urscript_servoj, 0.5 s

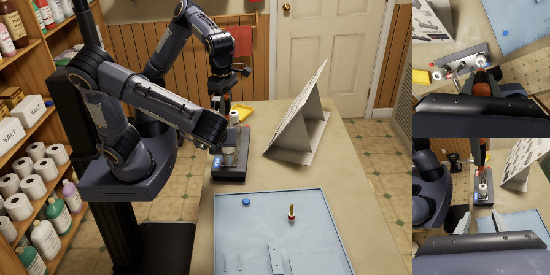R joints 22 10 1 98 23 83 63, 390 -250 284, -1 71 -71, 100 1 0, 48. L joints -19 40 41 82 -36 86 -142, 399 -60 292, 1 0 -100, -46 -89 0, 29. Torso joints 575. Base. Camera 488 -1055 867, -13 81 -57, 99 10 -10
servoj([0.3900, 0.1746, 0.0114, 1.7107, 0.3995, 1.4417, 1.0991]) # right
rq_move(143) # right
servoj([-0.3340, 0.6946, 0.7134, 1.4237, -0.6292, 1.5045, -2.4835]) # left
rq_move(188) # left
set_torso([0.575])
set_base([0.000, 0.000, 0.0000])

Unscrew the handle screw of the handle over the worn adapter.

servoj([0.3895, 0.1752, 0.0117, 1.7085, 0.3995, 1.4430, 1.1006]) # right
servoj([-0.4249, 0.6618, 0.5469, 1.4173, -0.5406, 1.4647, -1.8032]) # left
rq_move(255) # left
set_base([0.000, 0.000, -0.0001])
